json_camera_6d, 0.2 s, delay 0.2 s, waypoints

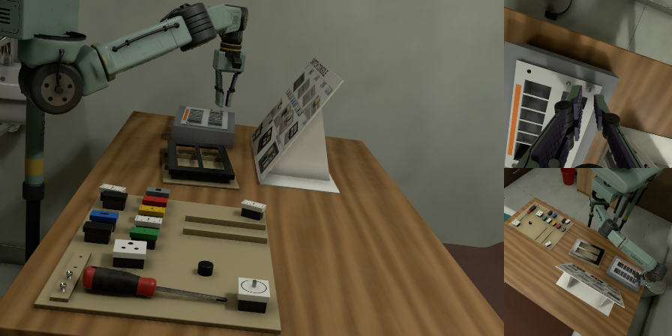R -85 -204 1872, -14 95 29, 93 3 36, 16. Base. Camera 454, 14 -95 -29
{"arm": {"position": [-0.085, -0.204, 1.872], "rotation": [-0.330, -0.325, 0.887, 0.934, 0.027, 0.357], "gripper": 0.016}, "base": [0.000, 0.000, 0.000]}

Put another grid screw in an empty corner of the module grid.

{"arm": {"position": [-0.081, -0.211, 1.774], "rotation": [-0.330, -0.324, 0.887, 0.934, 0.027, 0.357], "gripper": 0.016}, "base": [0.000, 0.000, 0.000]}
